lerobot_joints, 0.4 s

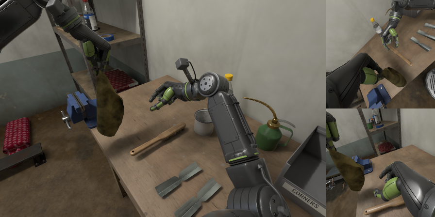R joints 57 50 -31 89 102 -70 29, 534 -197 191, -20 76 -62, 97 26 0, 21, tips 15 22 124, 15 72 125, 6 43 74, -10 40 66, -21 39 59. L joints 111 5 -73 51 103 -91 -4, 528 -36 308, -16 11 -98, -52 83 18, 0, tips 10 -43 124, 18 -50 125, 6 -45 63, -10 -43 56, -22 -41 51. Torso joints 383. Camera 59 -308 529, 79 13 -60, 13 -99 -4
{"right_j1.pos": 57.1, "right_j2.pos": 50.3, "right_j3.pos": -30.9, "right_j4.pos": 89.4, "right_j5.pos": 101.8, "right_j6.pos": -70.3, "right_j7.pos": 28.9, "right_grip.pos": 22, "right_thumb_x.pos": 15.0, "right_thumb_y.pos": 21.9, "right_thumb_z.pos": 124.0, "right_index_x.pos": 15.1, "right_index_y.pos": 71.8, "right_index_z.pos": 125.1, "right_middle_x.pos": 6.3, "right_middle_y.pos": 43.5, "right_middle_z.pos": 73.8, "right_ring_x.pos": -9.9, "right_ring_y.pos": 40.3, "right_ring_z.pos": 66.1, "right_little_x.pos": -21.5, "right_little_y.pos": 39.1, "right_little_z.pos": 59.3, "left_j1.pos": 111.4, "left_j2.pos": 5.0, "left_j3.pos": -73.5, "left_j4.pos": 50.9, "left_j5.pos": 102.9, "left_j6.pos": -90.9, "left_j7.pos": -3.8, "left_grip.pos": 0, "left_thumb_x.pos": 9.6, "left_thumb_y.pos": -43.2, "left_thumb_z.pos": 124.3, "left_index_x.pos": 17.7, "left_index_y.pos": -50.0, "left_index_z.pos": 125.3, "left_middle_x.pos": 6.3, "left_middle_y.pos": -45.1, "left_middle_z.pos": 62.6, "left_ring_x.pos": -10.0, "left_ring_y.pos": -43.1, "left_ring_z.pos": 55.7, "left_little_x.pos": -21.8, "left_little_y.pos": -41.4, "left_little_z.pos": 50.7, "t1.pos": 383.3}

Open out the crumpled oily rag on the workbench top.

{"right_j1.pos": 57.1, "right_j2.pos": 50.3, "right_j3.pos": -31.0, "right_j4.pos": 89.4, "right_j5.pos": 101.7, "right_j6.pos": -70.3, "right_j7.pos": 28.8, "right_grip.pos": 22, "right_thumb_x.pos": 15.1, "right_thumb_y.pos": 22.0, "right_thumb_z.pos": 124.0, "right_index_x.pos": 15.0, "right_index_y.pos": 71.4, "right_index_z.pos": 125.1, "right_middle_x.pos": 6.2, "right_middle_y.pos": 43.5, "right_middle_z.pos": 73.5, "right_ring_x.pos": -10.0, "right_ring_y.pos": 40.4, "right_ring_z.pos": 65.5, "right_little_x.pos": -21.0, "right_little_y.pos": 39.2, "right_little_z.pos": 59.0, "left_j1.pos": 111.4, "left_j2.pos": 5.0, "left_j3.pos": -73.5, "left_j4.pos": 50.9, "left_j5.pos": 102.9, "left_j6.pos": -91.0, "left_j7.pos": -3.8, "left_grip.pos": 0, "left_thumb_x.pos": 17.0, "left_thumb_y.pos": -64.9, "left_thumb_z.pos": 115.4, "left_index_x.pos": 20.6, "left_index_y.pos": -28.3, "left_index_z.pos": 115.1, "left_middle_x.pos": 6.3, "left_middle_y.pos": -44.5, "left_middle_z.pos": 63.2, "left_ring_x.pos": -10.3, "left_ring_y.pos": -42.7, "left_ring_z.pos": 55.8, "left_little_x.pos": -21.1, "left_little_y.pos": -40.7, "left_little_z.pos": 51.4, "t1.pos": 383.3}
